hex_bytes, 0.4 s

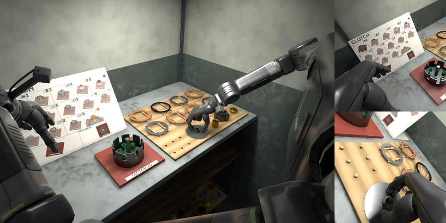R 151 568 778, 0 100 0, -94 0 33, 37, tips 15 21 124, 23 73 125, 6 73 125, -10 40 66, -21 39 59. L -289 335 423, 29 94 17, 52 0 -86, 96, tips 15 12 123, 21 -106 124, 4 -106 125, -13 -107 122, -28 -104 102. Base. Camera 1349, 1 52 85, 100 -2 0

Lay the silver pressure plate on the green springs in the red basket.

800800800800800800C4B80283F8008007A78008007B1800800800800800800800800800800800800800000800800800800800800800800800800800800800800800800800800
